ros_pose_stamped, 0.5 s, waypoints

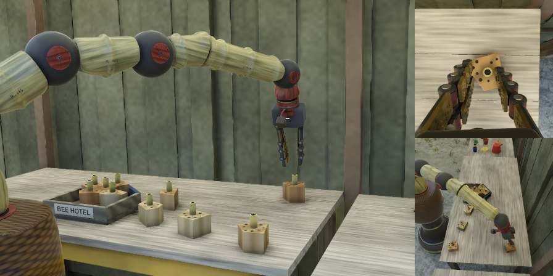R 720 -602 134, 35 -4 -94, -15 -99 -1, 32. Camera -735 -701 416, 96 24 -15, 24 -97 -3
pose: {position: {x: 0.7202, y: -0.6015, z: 0.1340}, orientation: {x: 0.981, y: -0.074, z: 0.178, w: 0.006}}
gripper: {position: 0.0316}

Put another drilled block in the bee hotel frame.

pose: {position: {x: 0.7218, y: -0.6104, z: 0.0809}, orientation: {x: 0.980, y: -0.092, z: 0.178, w: 0.014}}
